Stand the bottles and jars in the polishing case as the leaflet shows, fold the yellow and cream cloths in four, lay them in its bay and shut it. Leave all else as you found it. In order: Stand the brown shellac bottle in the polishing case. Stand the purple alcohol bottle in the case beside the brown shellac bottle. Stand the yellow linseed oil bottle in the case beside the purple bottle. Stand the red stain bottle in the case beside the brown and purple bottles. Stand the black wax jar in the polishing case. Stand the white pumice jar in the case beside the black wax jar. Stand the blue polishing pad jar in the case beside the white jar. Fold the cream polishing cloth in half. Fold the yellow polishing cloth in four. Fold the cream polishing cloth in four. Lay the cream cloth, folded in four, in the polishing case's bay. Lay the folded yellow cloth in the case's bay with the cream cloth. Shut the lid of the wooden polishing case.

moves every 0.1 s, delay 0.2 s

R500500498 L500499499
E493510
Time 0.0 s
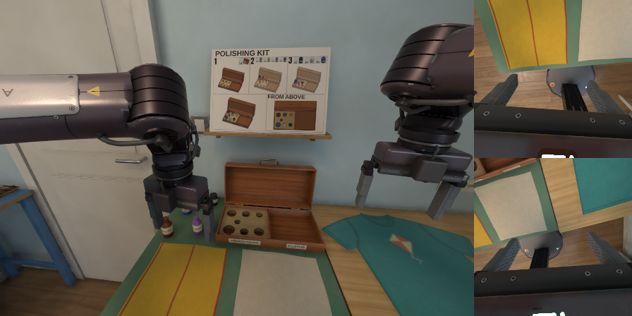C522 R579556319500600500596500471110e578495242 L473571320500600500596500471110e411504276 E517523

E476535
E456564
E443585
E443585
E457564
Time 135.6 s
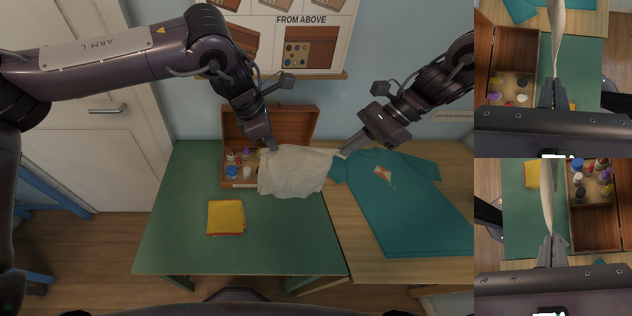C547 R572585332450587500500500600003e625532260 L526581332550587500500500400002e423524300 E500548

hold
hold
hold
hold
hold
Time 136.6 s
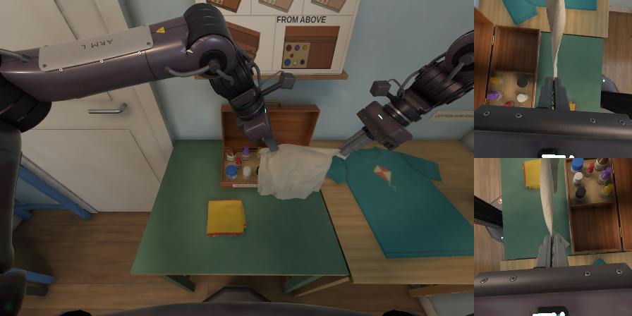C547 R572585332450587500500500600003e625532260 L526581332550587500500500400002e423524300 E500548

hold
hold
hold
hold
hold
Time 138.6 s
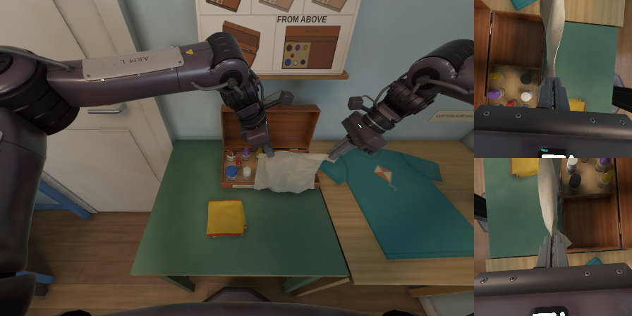C547 R572599337457590500500500600003e622529265 L527595336543590500500500400002e429527302 E500548

R499525473500500495500 L499527471499500504500
R499525473500500495500 L499527471499500504500
R498525472500500495500 L499527470500500505500
R498525471500500495500 L499527469500500505500
R499525471500500495500 L499527469500500505500
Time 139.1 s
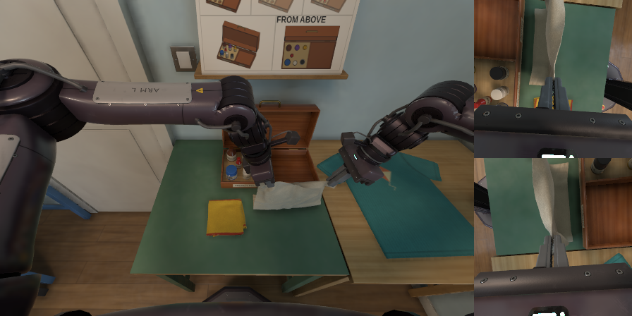C547 R572612323465594501501499600003e628537256 L526610320535594500500500400002e430531304 E500548

R499525472500500495500 L499527471500500505500
R499526472499500494500 L499528471500501506500
R499525473499500494500 L499528471500501506500e519508504
R499525473500500495500 L499527471500500505500e520509503
R499526472500500495500 L499527471500500504500e520511502
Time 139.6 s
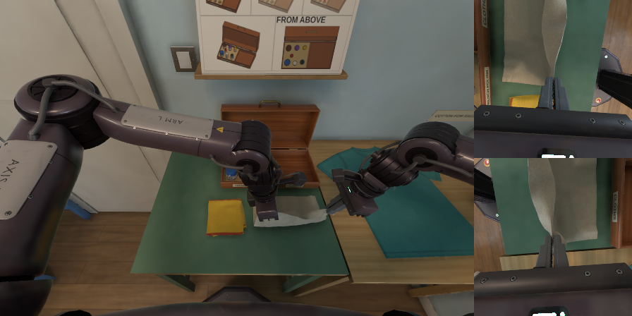C547 R571627308475597500500500600003e630544249 L526625304524597500499500400002e437537307 E500548

R499526472500500496500 L499528471500500504500e519515502
R499525473500500496500 L499528472500500503500e519517501
R499525473500500497500 L498528472500500502500
R499526474500500498500 L499528472500500502500
R499525475500500498500 L499527473500500502500
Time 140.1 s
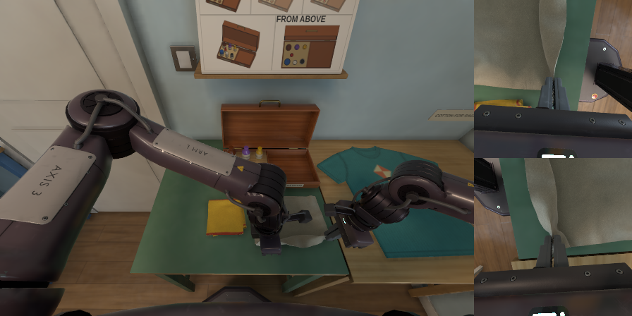C547 R571641294483598500501500600003e632548244 L526641289517599500499500400002e448543308 E500548

R499521478500500498500 L499523477500500502500
R499515483500500498500 L499517482
R499508490 L499509490
hold
hold
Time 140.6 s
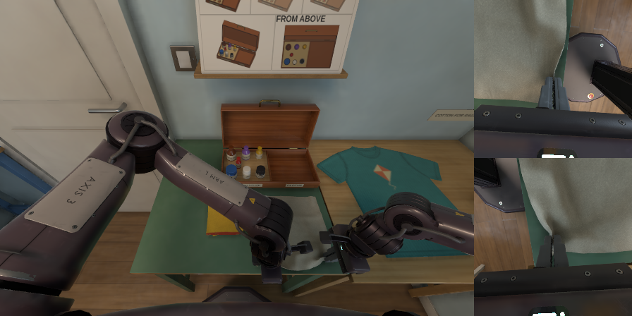C547 R571653283486599500501500600003e632552240 L526653277514599500499500400002e456553307 E500548

hold
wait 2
R499499499500500500519 L499500499501500500520
hold
L499499499500500500500
hold
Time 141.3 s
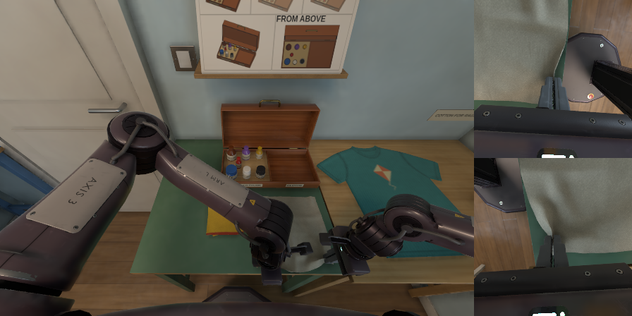C547 R571653282486599500501500600003e632552240 L526653277514599500500500400002e457553307 E500548

hold
L499500499
hold
R499499495 L499499494
R499499490 L499499489
